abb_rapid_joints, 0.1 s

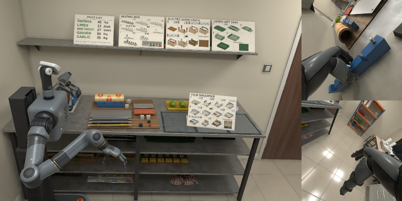R joints 2 65 1 138 48 -83 43, 490 -303 187, 0 0 -100, 100 -1 0, 96, tips 17 -13 122, 29 106 123, 6 107 125, -18 107 121. L joints -37 63 74 33 87 -82 -98, -13 853 64, 1 23 -97, -100 2 0, 33, tips 17 -22 124, 26 -71 125, 6 -71 124, -15 -71 121. Torso joints 676. Base. Camera 604 -1411 1131, 6 90 -43, 100 -4 6
T_ROB_R: MoveAbsJ [1.7,65.4,0.6,137.9,48.4,-83.1,43.4], vmax, fine, tool0;
T_ROB_R: g_MoveTo 96.0;
T_ROB_R: Set_thumb [16.8,-12.7,121.9];
T_ROB_R: Set_index [29.1,106.0,123.5];
T_ROB_R: Set_middle [5.6,107.0,124.6];
T_ROB_R: Set_ring [-18.0,106.8,121.1];
T_ROB_L: MoveAbsJ [-37.3,63.1,74.4,33.3,87.4,-82.3,-97.7], vmax, fine, tool0;
T_ROB_L: g_MoveTo 32.6;
T_ROB_L: Set_thumb [17.1,-22.1,123.6];
T_ROB_L: Set_index [25.7,-71.2,124.6];
T_ROB_L: Set_middle [5.6,-71.2,124.5];
T_ROB_L: Set_ring [-14.7,-71.1,121.2];
Set_torso [675.5];
Set_base [0.0,0.0,0.0];

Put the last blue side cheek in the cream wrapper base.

T_ROB_L: MoveAbsJ [-37.7,62.9,74.7,34.1,87.5,-82.6,-97.1], vmax, fine, tool0;
T_ROB_L: g_MoveTo 32.2;
T_ROB_L: Set_thumb [17.0,-22.5,123.6];
T_ROB_L: Set_index [25.8,-71.1,124.6];
T_ROB_L: Set_middle [5.6,-71.1,124.5];
T_ROB_L: Set_ring [-14.7,-71.5,121.1];
